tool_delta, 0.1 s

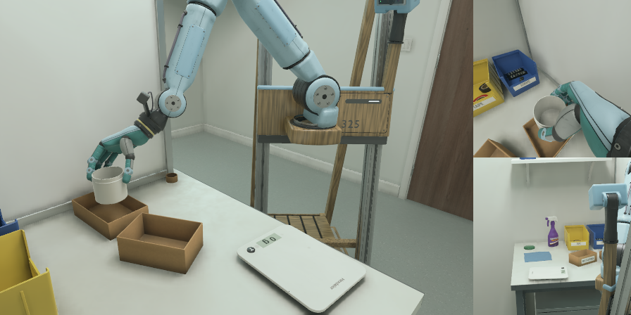R -300 346 728, -8 77 -63, -99 0 13, 69, tips 15 5 125, 21 89 126, 3 90 126, -12 85 121, -28 87 109. Camera 467, 1 37 93, 100 -1 0

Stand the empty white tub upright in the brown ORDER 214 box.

R491499511500500500485t501511500i501495500m500496500r499498500
